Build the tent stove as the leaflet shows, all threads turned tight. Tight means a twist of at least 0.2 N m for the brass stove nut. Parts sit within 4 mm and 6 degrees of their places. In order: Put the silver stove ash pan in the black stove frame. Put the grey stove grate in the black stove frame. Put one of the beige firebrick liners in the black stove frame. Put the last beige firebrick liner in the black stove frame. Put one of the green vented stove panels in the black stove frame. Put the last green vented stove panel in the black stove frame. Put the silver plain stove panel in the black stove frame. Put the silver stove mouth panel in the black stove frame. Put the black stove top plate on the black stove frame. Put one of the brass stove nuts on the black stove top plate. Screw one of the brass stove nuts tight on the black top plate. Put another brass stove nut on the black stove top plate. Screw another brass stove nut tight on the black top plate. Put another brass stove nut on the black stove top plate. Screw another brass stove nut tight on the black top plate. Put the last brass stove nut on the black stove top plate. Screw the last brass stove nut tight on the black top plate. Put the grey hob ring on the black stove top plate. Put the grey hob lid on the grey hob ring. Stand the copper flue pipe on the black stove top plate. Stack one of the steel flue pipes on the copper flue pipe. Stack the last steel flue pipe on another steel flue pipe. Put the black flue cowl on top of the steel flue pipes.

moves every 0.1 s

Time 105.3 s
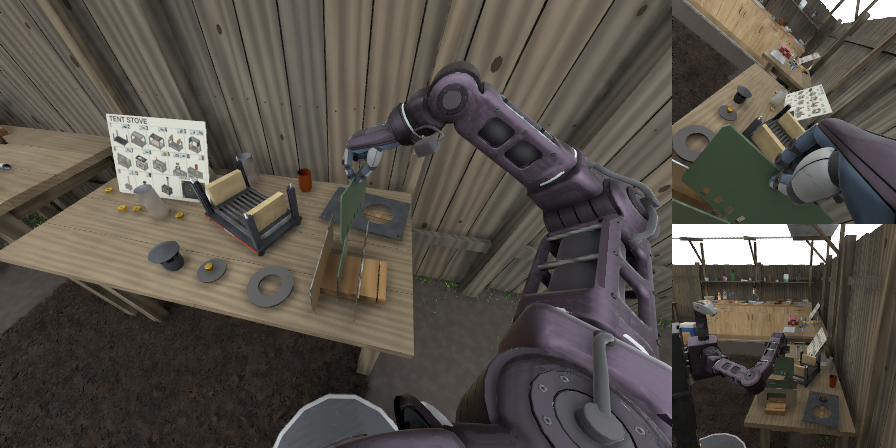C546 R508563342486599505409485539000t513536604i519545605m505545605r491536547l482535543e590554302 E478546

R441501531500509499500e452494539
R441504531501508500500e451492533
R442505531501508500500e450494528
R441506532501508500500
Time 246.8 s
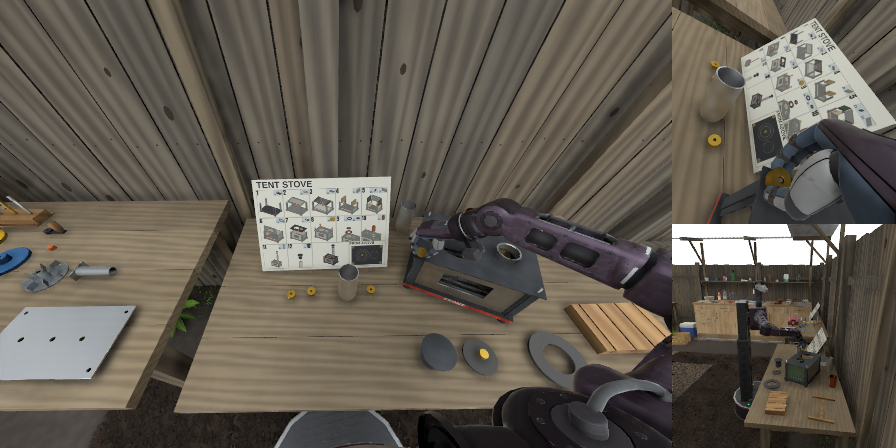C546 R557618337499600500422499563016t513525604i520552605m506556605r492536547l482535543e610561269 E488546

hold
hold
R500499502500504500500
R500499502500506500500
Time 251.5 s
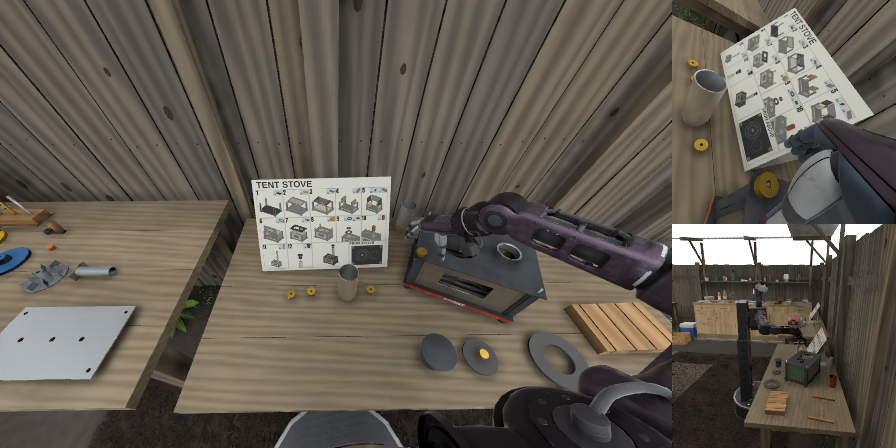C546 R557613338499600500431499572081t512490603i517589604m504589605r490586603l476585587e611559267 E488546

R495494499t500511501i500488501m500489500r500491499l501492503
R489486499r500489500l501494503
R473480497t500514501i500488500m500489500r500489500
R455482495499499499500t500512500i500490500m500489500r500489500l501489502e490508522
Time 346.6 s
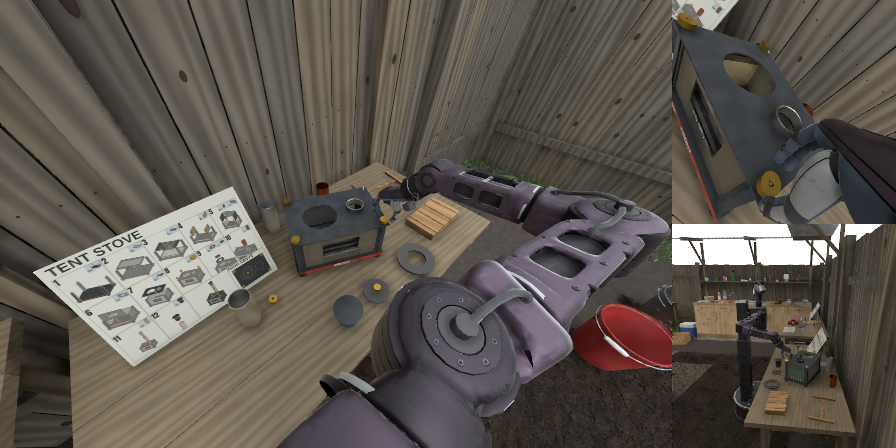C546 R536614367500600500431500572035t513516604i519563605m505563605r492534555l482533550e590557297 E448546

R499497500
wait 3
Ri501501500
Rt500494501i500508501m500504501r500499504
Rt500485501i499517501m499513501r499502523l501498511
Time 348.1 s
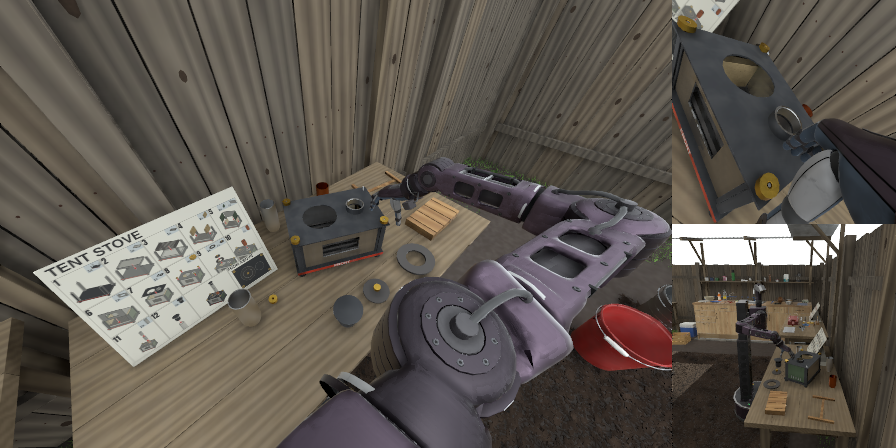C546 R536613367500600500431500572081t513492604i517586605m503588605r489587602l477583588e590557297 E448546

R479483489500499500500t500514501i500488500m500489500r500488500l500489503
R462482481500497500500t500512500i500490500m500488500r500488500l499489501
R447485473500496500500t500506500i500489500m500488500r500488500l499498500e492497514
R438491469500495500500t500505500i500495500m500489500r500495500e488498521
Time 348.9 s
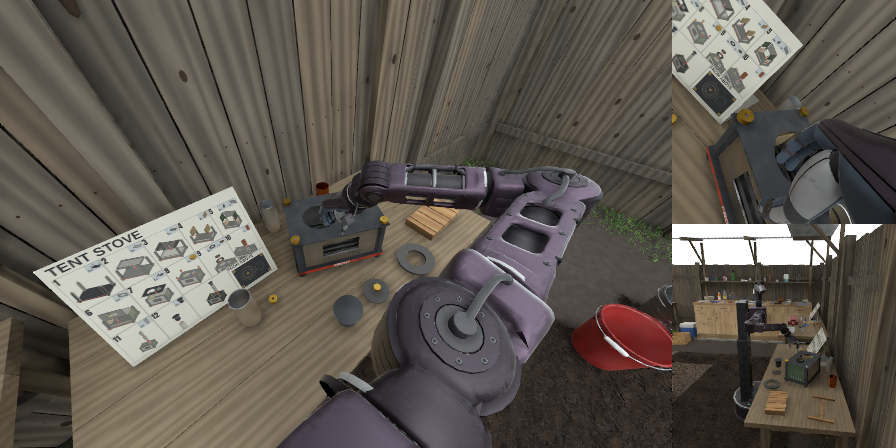C546 R496605347500600500423500564037t513515604i517564605m504565605r490565602l477567592e580555312 E448546

R435500467500494500500
R436502467500494500500
R436506466500493500500
R439514468500493501500
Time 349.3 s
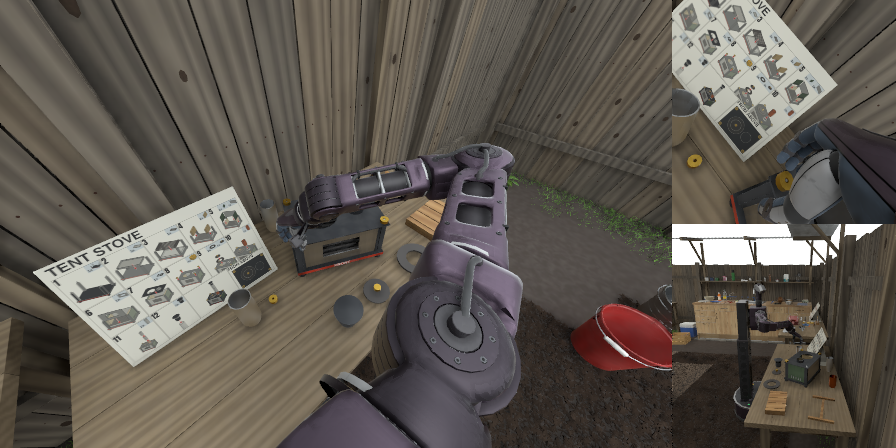C546 R471607334501600501418500557039t512514605i517565605m504565605r490565602l477567592e560554329 E448546

R443526470500494501500
R452541475500494501500
R464554481500494500500e450520512
R478564488500494500500e463525505
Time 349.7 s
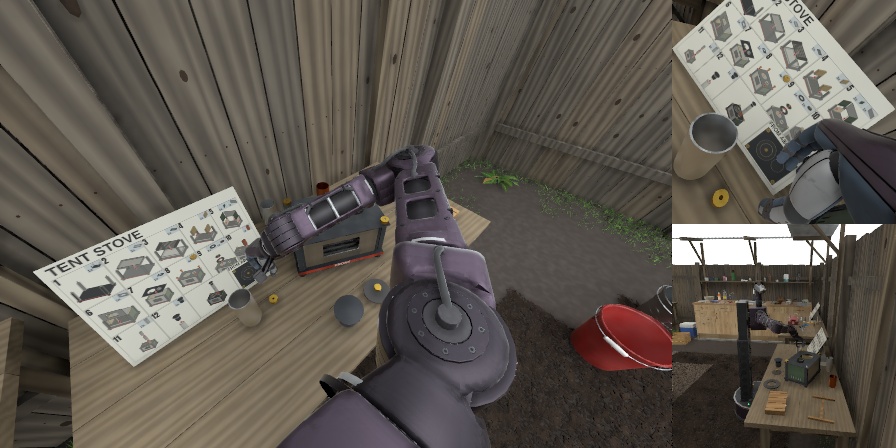C546 R454624325501600500413500550039t512514605i517565605m504565605r490565602l477567592e537559338 E448546

R489566493500495500500e475527501
R497562497
R500550499500498500500
R501534500500498501500
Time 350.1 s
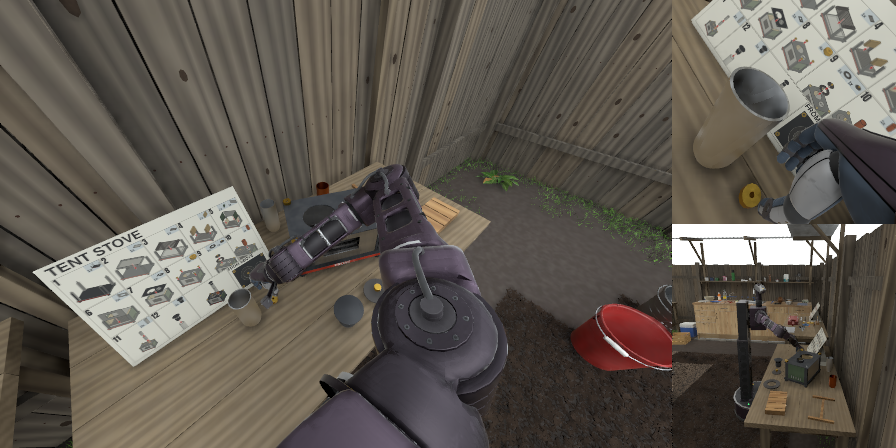C546 R452646324501600500411501546039t512514605i517565605m504565605r490565602l477567592e528569337 E448546

R501521500
R501510500
R500503499501500500500
hold
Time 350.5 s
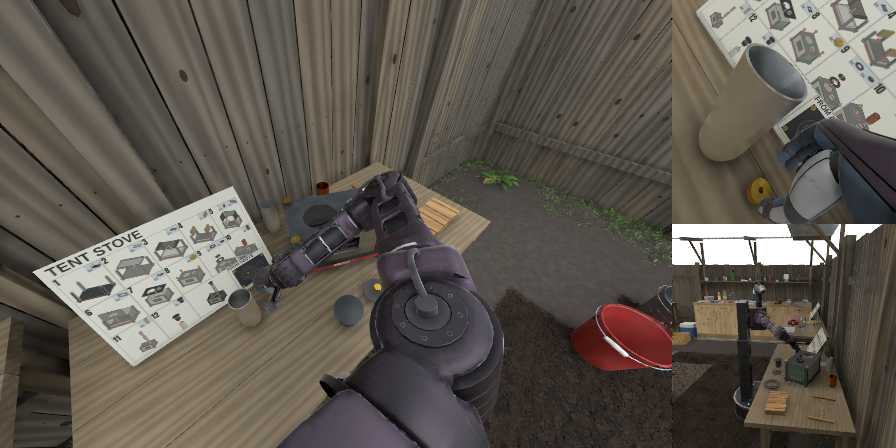C546 R452650324500600500411500545039t512514605i517565605m504565605r490565602l477567592e528572337 E448546

R500499499
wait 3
R501499500
hold
hold
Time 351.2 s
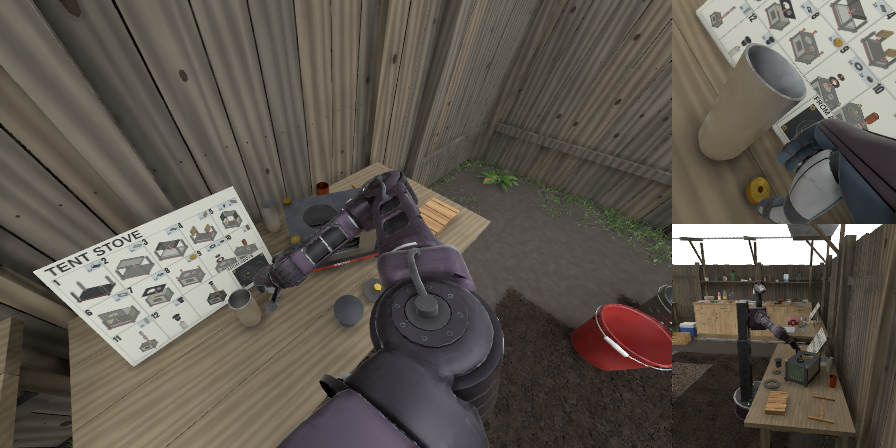C546 R453649324500600501411500545039t512514605i517565605m504565605r490565602l477567592e528572337 E448546

hold
R500507499
R500514499
R500519499
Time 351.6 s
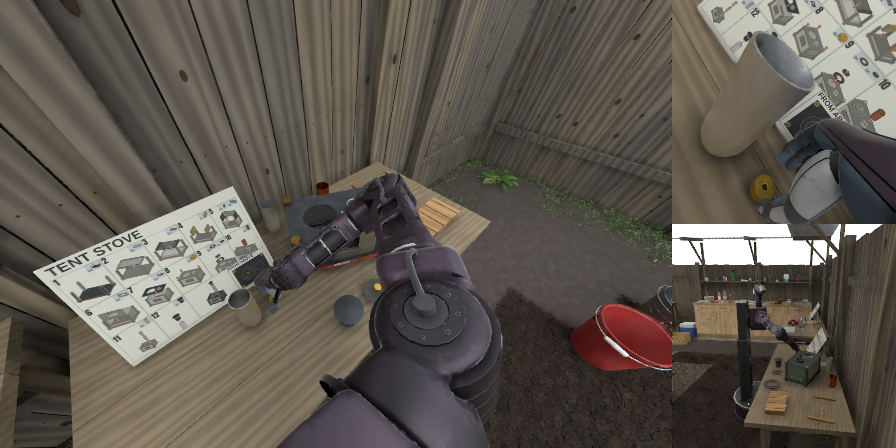C546 R453653324500600501411500545039t512514605i517565605m504565605r490565602l477567592e528573336 E448546

R500518499
R501516499
R500512499
R500507499
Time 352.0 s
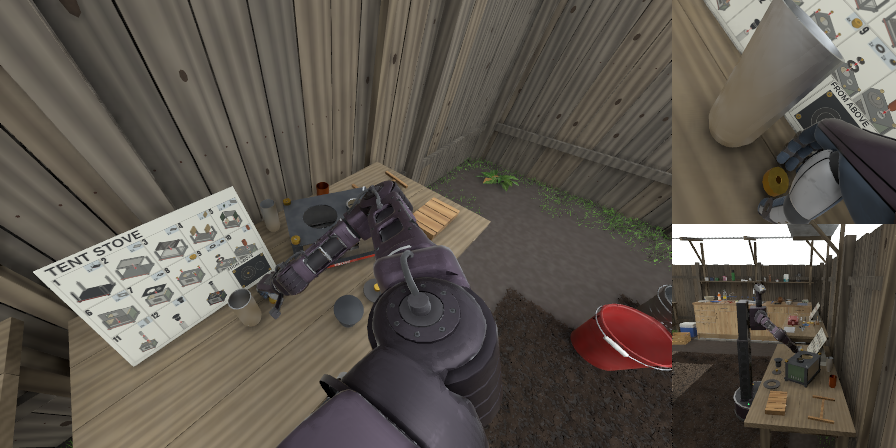C546 R453659324500600501411500545039t512514605i517565605m504565605r490565602l477567592e526577335 E448546

hold
hold
hold
Rt500511500i500489500m500489500r500489500l500489500
Rt500505500i500497500m500498500r500494500l500494500
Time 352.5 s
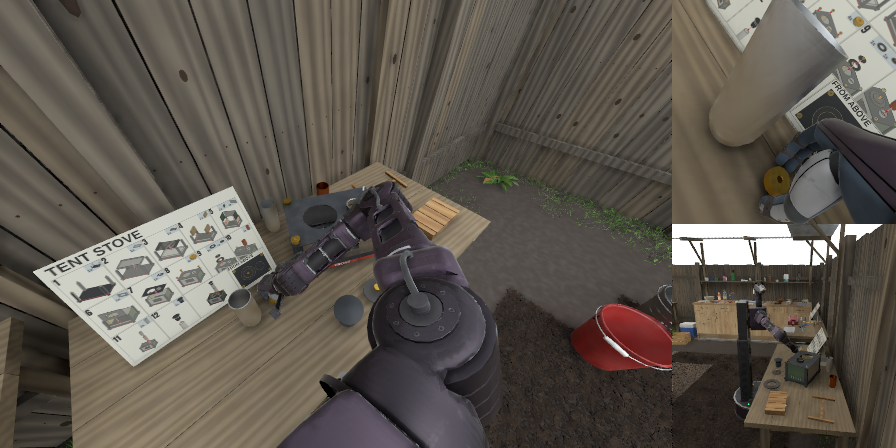C546 R453659324500600501411500545029t512518605i517560606m504560606r489560602l477561592e526578335 E448546

Ri500496500m500496500l500497500
Rt500505500i500495500m500495500r500496500l500496500
Rt500505500
Rt500505500
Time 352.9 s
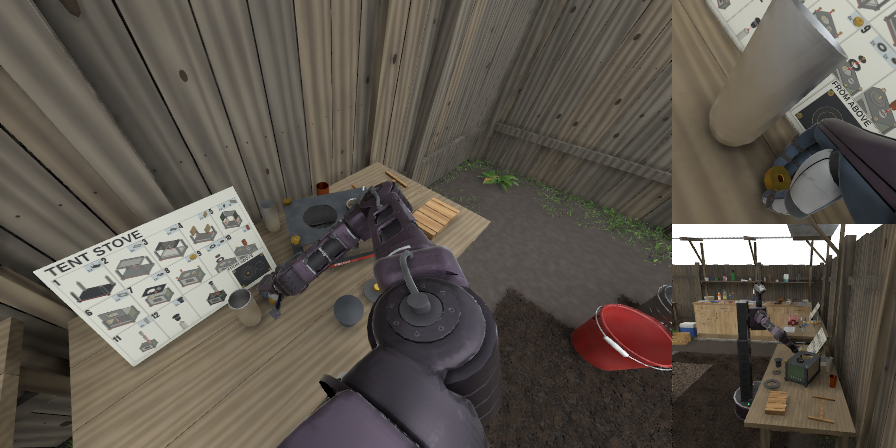C546 R453659324500600501411500545021t512522605i517556606m504555606r489555602l477556592e526578335 E448546

Rt501505499i500496499m500499499r500495500l500495500
Rt501511497i500494498m500498499
hold
Rt501511497i500492498m500496499r500497500l500498500
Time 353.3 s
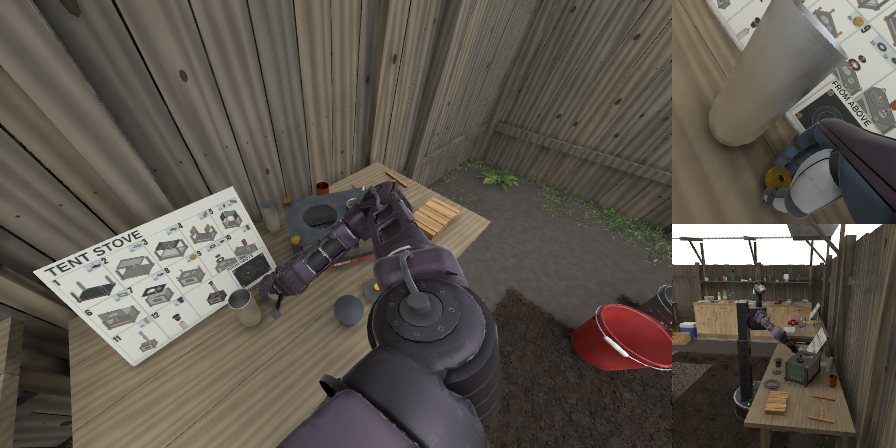C546 R453659324500600501411500545019t513524604i518555606m503555606r489551602l477552592e526578335 E448546

Rm500495498r500497500l500497500
Rt501511497
hold
R500498499t501510497i499493498m500496499
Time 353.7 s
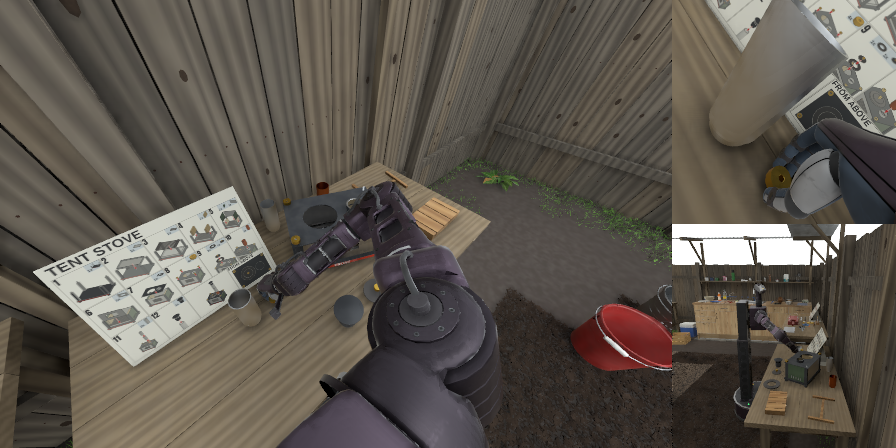C546 R453659324500600501411500545018t513524604i518555606m503555605r489548602l476550592e526578335 E448546

R500491499t500509498e500493502
R499482500t500508498i499494498e502486504
R496473502
R492467505500498499500t501508498i500495499m500497499
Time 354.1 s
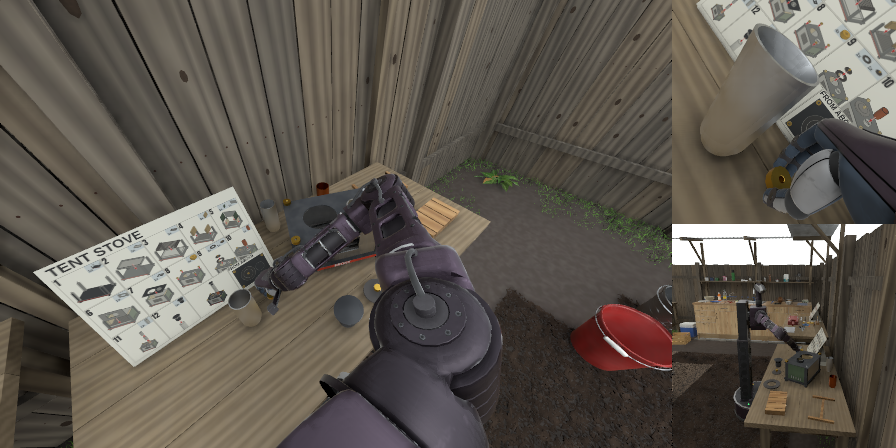C546 R453653325500600501411499545019t512523605i517554605m503555605r489548602l477549592e527574336 E448546

R487463510500491499500
R484462513499482500500
R484468512499472500500t500507498m501498499
R487475509500467500500t500506499e489463505
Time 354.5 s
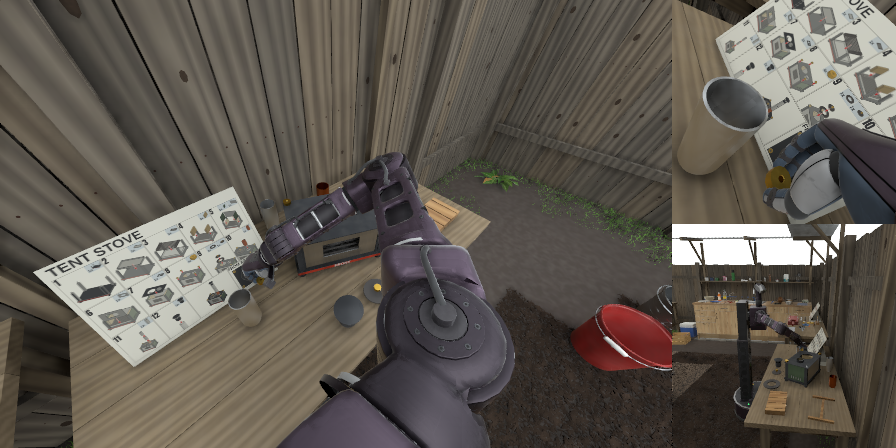C546 R447639330501600500402501520019t513523604i518555606m503555605r489548602l477549592e527563339 E448546

R491483506500471500500i500496499
R493488504500477500500
R495491503500482500500
R496492503500483500500e485480499
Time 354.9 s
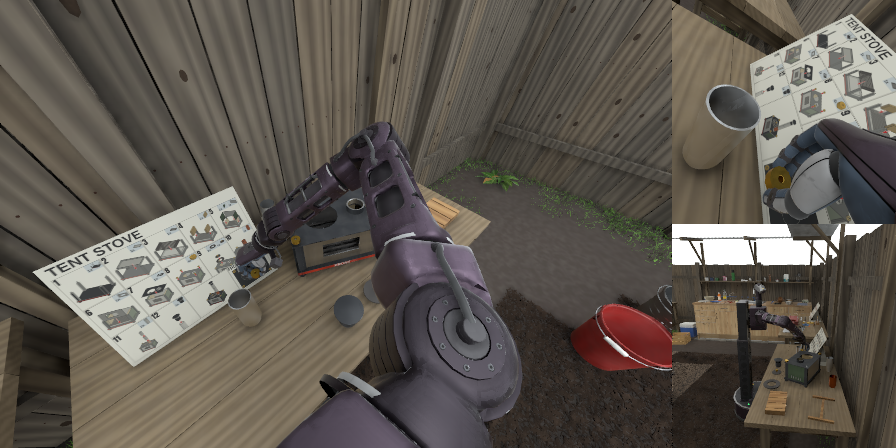C546 R444634332500600500401500489019t512523605i518554606m504555605r489548602l477549592e519550339 E448546

R495491504501482500500t500506499
R494489504500477500500t500505499
R494487504500473500500i499497499m500499500
R493485505499468500500t501504499
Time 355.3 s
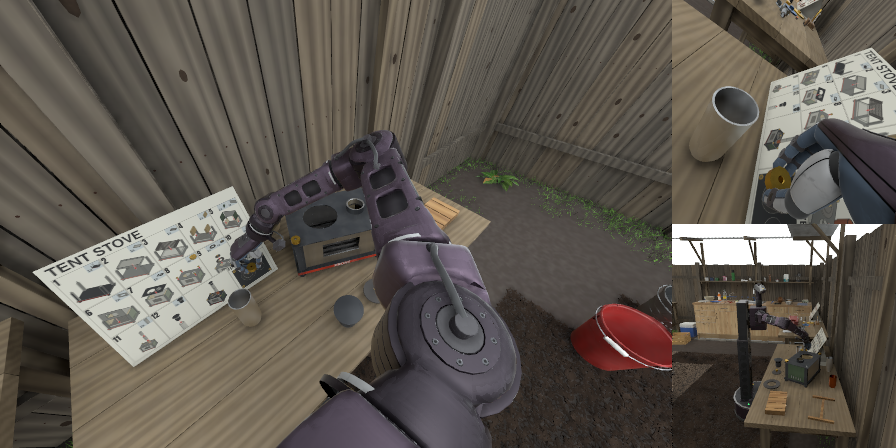C546 R442630334500600501409501459020t512522605i518555606m504555606r489548602l477549592e520553339 E448546

R490482506500465500500
R487478508500465500500i500497499
R485474510500468500500t501506499m500498499
R485474510500479500500t501508498i500496499
